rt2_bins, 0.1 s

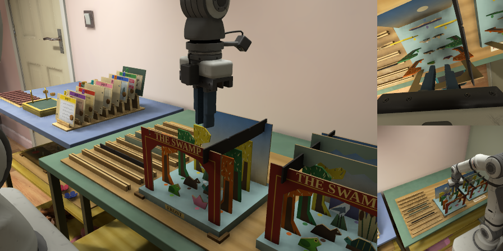R 477 -11 201, 0 0 -100, -21 -98 0, 18. Base. Camera 21 -421 411, 67 66 -34, 70 -71 -1

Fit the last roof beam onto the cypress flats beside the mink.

0 124 149 124 128 128 107 213 128 128 128
